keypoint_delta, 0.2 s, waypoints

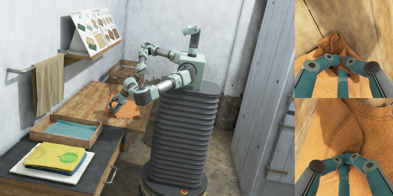R -89 754 2048, -44 90 2, 90 44 3, 0, tips 0 -5 147, 5 4 148, -10 6 147. L -155 764 1728, -47 88 7, -88 -47 -3, 3, tips 0 5 147, 10 -7 146, -8 -7 147. Base. Camera 1593, 4 35 94, 99 -11 0

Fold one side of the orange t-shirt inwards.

R501502500466484499534517502t500529480i467480469m532480471 L499500500475488499530516501t500473481i469519474m532522471 B500500500
